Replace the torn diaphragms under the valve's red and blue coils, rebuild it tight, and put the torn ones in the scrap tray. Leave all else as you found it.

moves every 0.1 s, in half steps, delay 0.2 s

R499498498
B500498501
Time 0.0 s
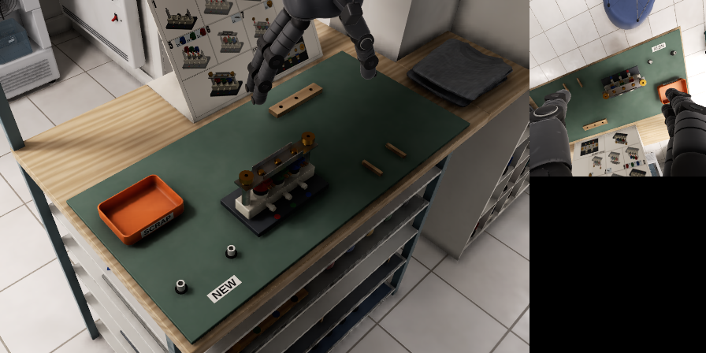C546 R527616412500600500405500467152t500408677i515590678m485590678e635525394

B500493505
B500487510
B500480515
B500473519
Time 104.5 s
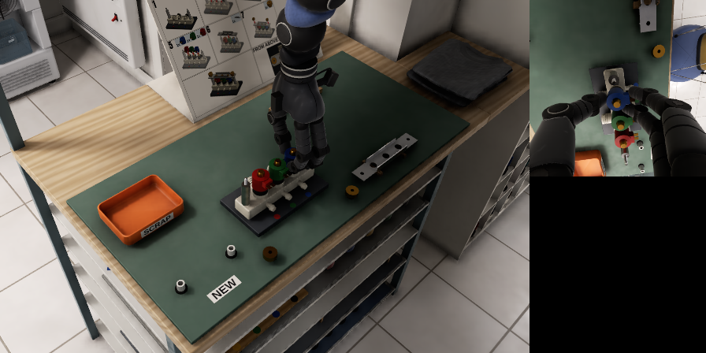C546 R525671428503600497554496416027t500472677i515527678m485518678e617548470

R500496497i500489497
R500486497t500510497i500492498m500492497
R500476497
R500460497
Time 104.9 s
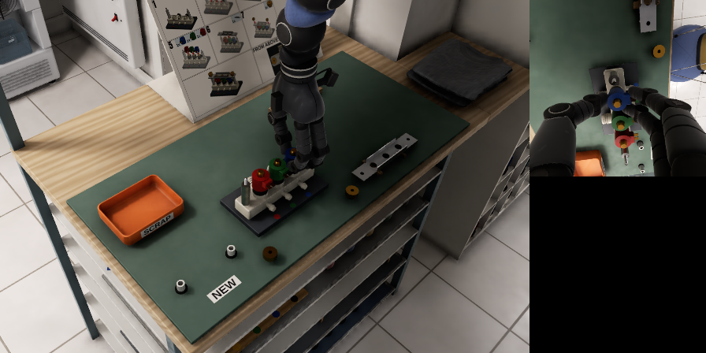C546 R525671428503600497554496416025t500474676i515526678m485517678e617548470

R502446496
R500438497e513468491
R496438501e510468488
R481452512e499478487
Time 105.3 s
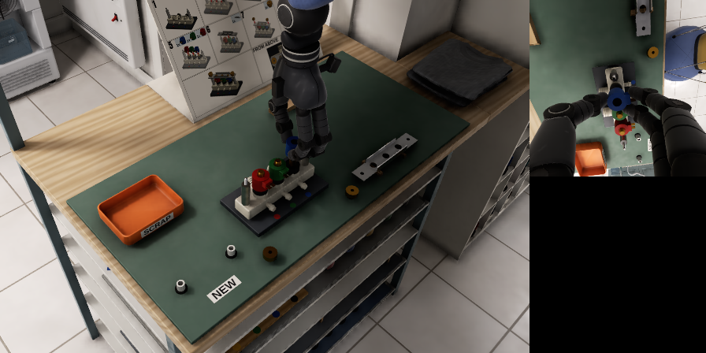C546 R525662428503600498554496416025t500474676i515526678m485518678e619544469

R464468529499500499500e483492488
R440484550e465502483
R426498564e451512480
R423520564e444524481
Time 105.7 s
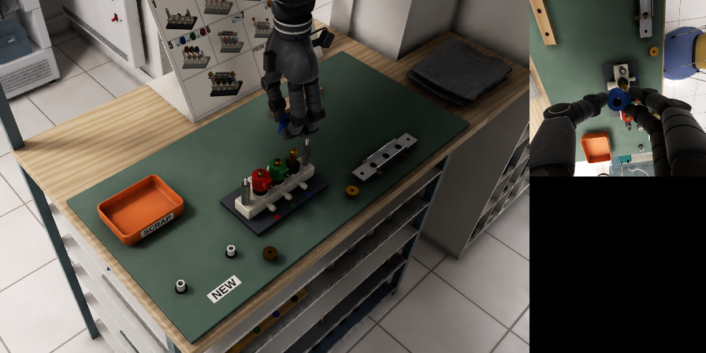C546 R520654433503600497554496416025t500474676i515526678m485518678e619538466

R432544559t500511497i500491498m500491497
R448572544t500513496i500489497m500490496
R465594530t500514495i500488497m500489496
R480604516
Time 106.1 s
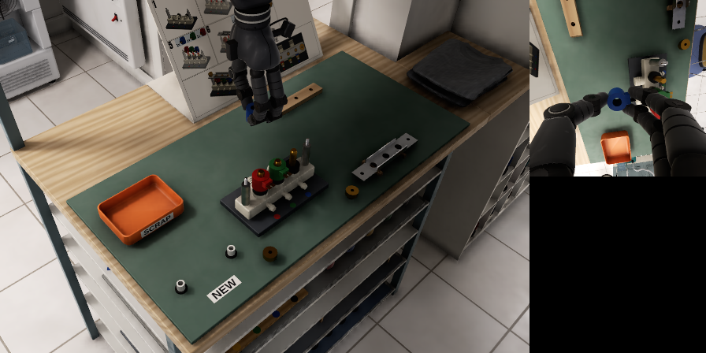C546 R506658445504600496554494416025t500474676i515526678m485518678e608542462

R490600507e476564512
R497576503e484548509
R500550497e490534507
R502524496
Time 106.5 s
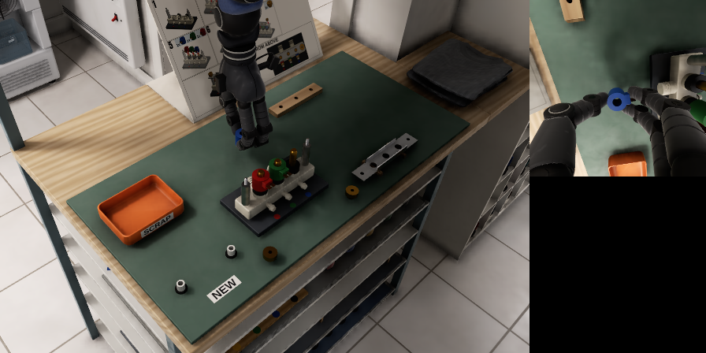C546 R500681450504600496554495416025t500474676i515526678m485517678e601556464

Rt500512496i500490497m500490497
Rt500510497i500491498m500492497
Rt500509497i500492498
Rt500507498i500494498m500494498
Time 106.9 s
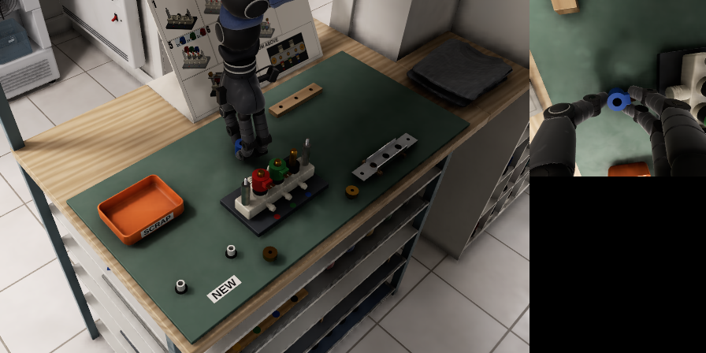C546 R500686450503600497554495416025t500474676i515526678m485517678e600559464

R500496497t500502499i500498499m500498499
Rt500499500i500501500m500501500
Rt500498500i500502500m500502500
Rt500497500i500503500m500503500
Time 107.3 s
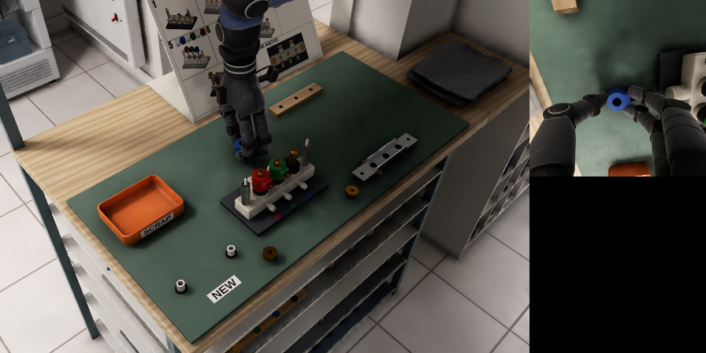C546 R500686450503600497554496416027t500473677i515526678m485518678e600559464

Rt500496500i500504500m500505500
Rt500492500i500509500m500515500
Rt500494500i500505500
hold
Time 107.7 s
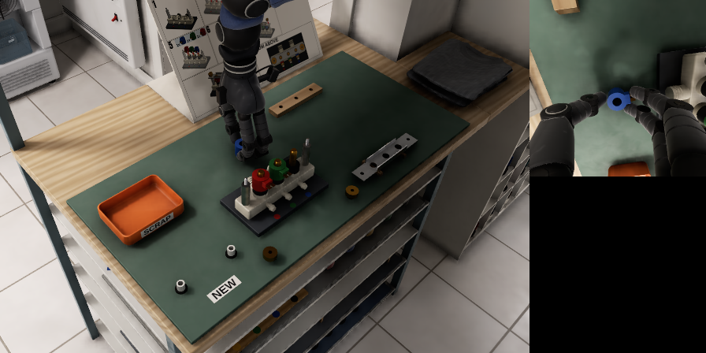C546 R500686450503600497554496416035t500469677i515530678m485522678e600559464

R500494497
R500478497
R502456496
R502426490
